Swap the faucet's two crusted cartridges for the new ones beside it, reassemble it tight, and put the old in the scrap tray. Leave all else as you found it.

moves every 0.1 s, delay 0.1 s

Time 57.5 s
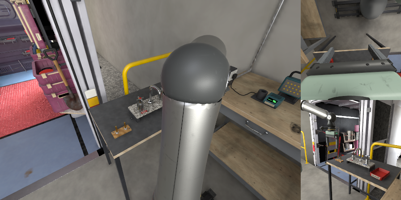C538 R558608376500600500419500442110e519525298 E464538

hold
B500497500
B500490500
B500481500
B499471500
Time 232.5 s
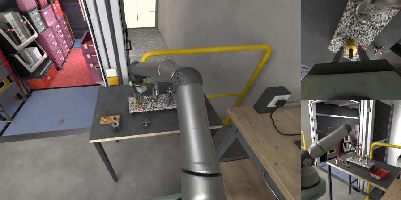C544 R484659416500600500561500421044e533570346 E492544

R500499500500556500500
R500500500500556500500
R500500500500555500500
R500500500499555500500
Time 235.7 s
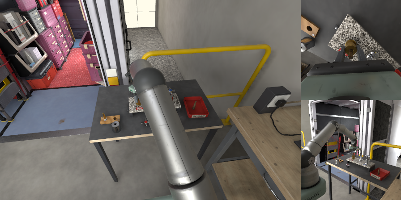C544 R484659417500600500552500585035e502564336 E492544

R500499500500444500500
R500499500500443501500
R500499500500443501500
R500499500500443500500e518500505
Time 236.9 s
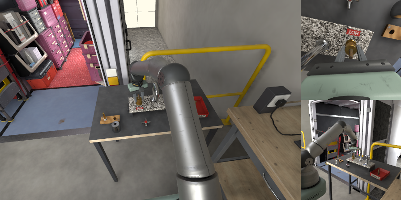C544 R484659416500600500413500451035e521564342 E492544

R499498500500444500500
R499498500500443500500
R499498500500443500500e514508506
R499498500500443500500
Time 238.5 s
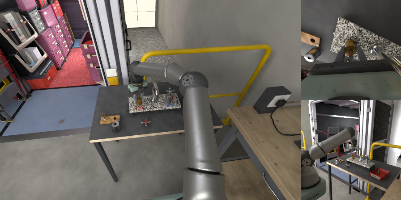C544 R484659416500600500581500559035e540576349 E492544

R499498499500501500510
R499498499500501500509
hold
hold
hold
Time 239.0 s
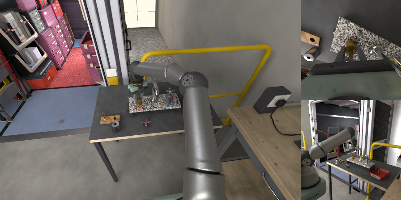C544 R484658416500600500580500559044e540576349 E492544

R500500500
R501501500500504500500
R501502500500524500500
R500503500500545500500e494497499
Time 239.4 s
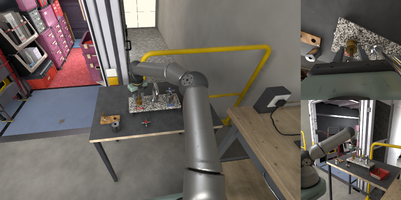C544 R484658416500600500585500553044e540576349 E492544

R499502500500554500500
R501501500499555500500
R500499500500555500500
R500500500500556500500
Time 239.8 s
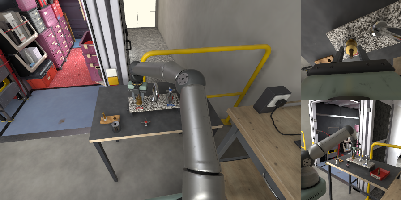C544 R484658417500600500597500474044e537573348 E492544

R500500500500556500500
R501500500500556500500
R500500500500556500500
R500500500500556500500e491494497
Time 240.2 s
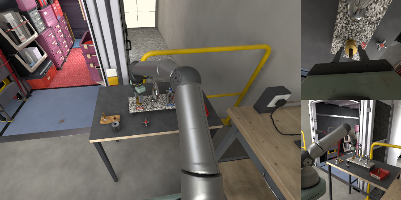C544 R484659417500600500543500410044e532569346 E492544

R500500500500555500500
R501500500500555500500
R499499500500555500500
R500500500500555500500
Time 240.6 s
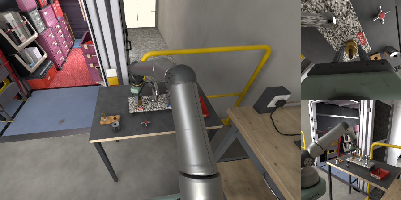C544 R484659417500600500460500408044e527566344 E492544

R500500500500556500500
R500500500500556500500
R500500500500555501500
R500500500500555501500
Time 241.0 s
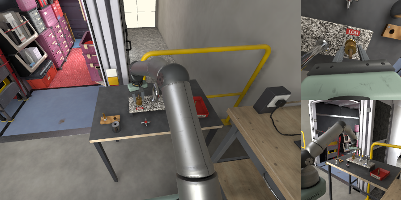C544 R484659417500600500404500471044e520564342 E492544

R500500500500556500500
R500500500500556500500e489499496
R500499500500555500500
R501499500500555500500
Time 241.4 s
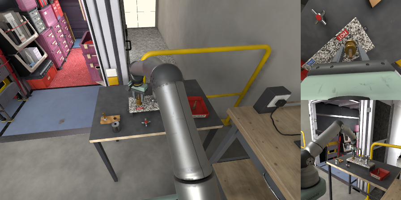C544 R484659417500600500416500554044e515563340 E492544

R500500500500555500500
R500501500500556500500
R500500500500556500500
R500500500500555500500
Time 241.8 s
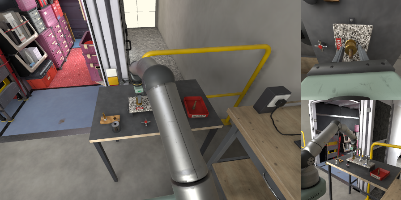C544 R484659416500600500486500599044e508563337 E492544

R500500500500555500500
R500500500500555500500
R500500500500556500500
R500500500500553500500
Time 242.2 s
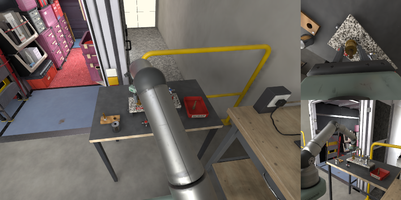C544 R484658417500600500565500576044e502564336 E492544

R500500500500540500500
R500500500500525500460
R500500500500512500460
R500500500500503500464
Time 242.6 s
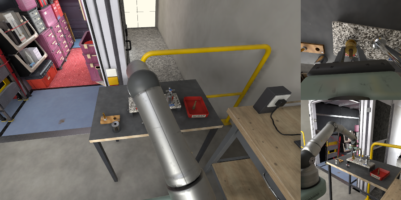C544 R484658417500600500595500532035e497565334 E492544

hold
R500500500500496500500
R500500500500475500500e509496502
R500499500500453500500
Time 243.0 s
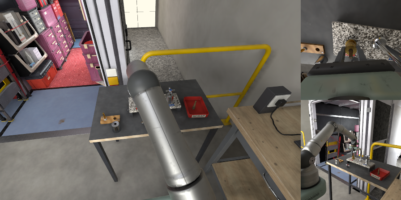C544 R484659417500600500592500538035e498565334 E492544

R500499500500445500500
R500499500500444500500
R500499500500443500500
R500499500500443500500
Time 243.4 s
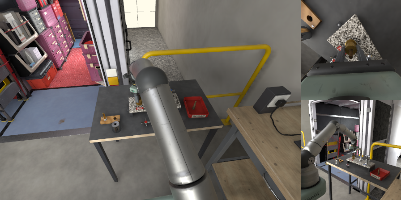C544 R484659416500600500533500594035e503563336 E492544

R500499500500443500500
R500499500500443500500
R499499500500443501500
R499499500500443501500
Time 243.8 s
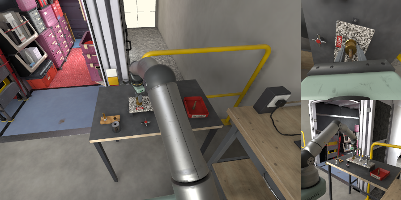C544 R484659416500600500458500591035e509563338 E492544

R500499500500443500500e517501505
R500499500500443500500
R499499500500443500500
R499498500500443500500
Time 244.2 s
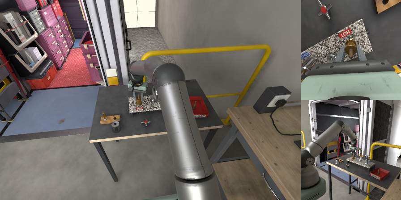C544 R484658416500600500401500514035e516563340 E492544

R499498500500443500500
R499498500500443500500
R499498500500443500500
R499498500500443500500
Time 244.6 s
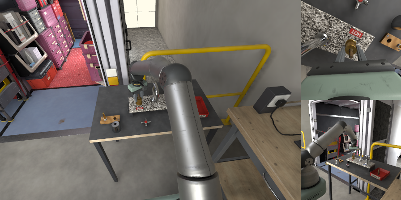C544 R484658416500600500426500433035e522564342 E492544

R499498500500443500500
R499498500500443500500e515507506
R499498500500443500500
R499498500500444500500
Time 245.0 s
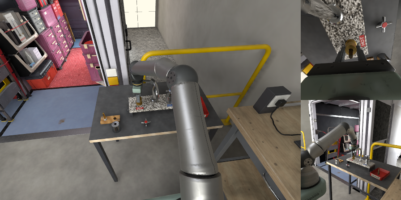C544 R484658416500600500505500400035e528567344 E492544

R499498500500443500500
R499498500500443500500
R499498500500443500500
R499498500500443500500
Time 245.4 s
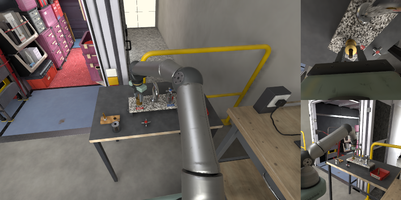C544 R484658416500600500580500440034e533570346 E492544

R499498500500443500500
R499498500500443500500e511511505
R499498499500443500500
R500500500499447500500
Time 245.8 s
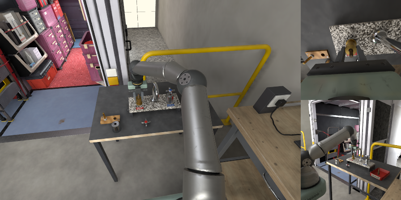C544 R484657417500600500599500512034e538574348 E492544

R500500500499467500500
R500501500
hold
hold
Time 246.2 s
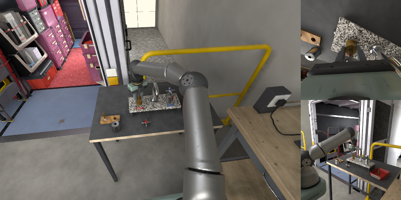C544 R484657417500600500581501559034e540576349 E492544

hold
R500487499
R500474500500503500500
R500467500501520500500
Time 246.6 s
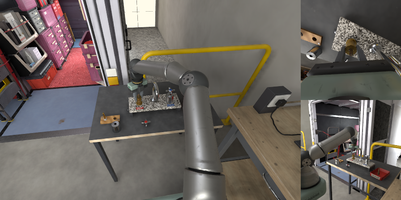C544 R484653416500600500581501558034e540575349 E492544

R499467499500539500500
R498467496500548500500e493480490
R497471491500551500500
R494480483499552500500
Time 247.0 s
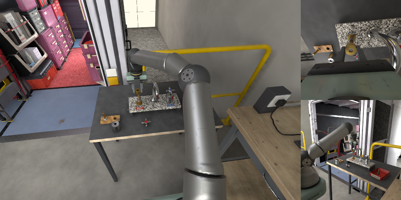C544 R484639415500600500600500503034e538567345 E492544

R489490475499551500500
R486500469500551500500
R486508465500552500500
R486518465499552500500
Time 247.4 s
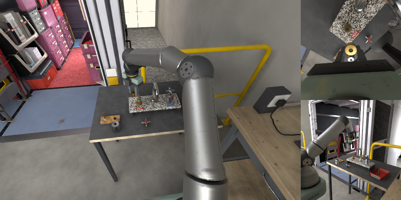C544 R479636403500600501572501430034e535555337 E492544

R487526469499552500500
R489532476500552500500e484494493
R492536481500552500500
R494540487499552500500
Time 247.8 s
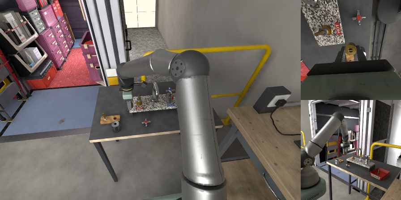C544 R473649391500600500500500400034e528549331 E492544

R495541491500552500500
R497541494500551500500
R499539495500552500500
R500533497500552500500
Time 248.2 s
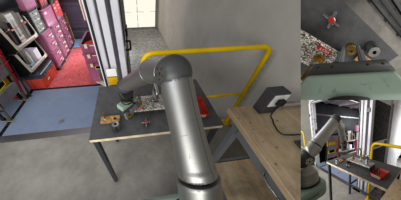C544 R471665387500600500435500424034e518552332 E492544

R499526499500549500500
R500520500500533500500
R500515501501516500500
R500507500501506500500
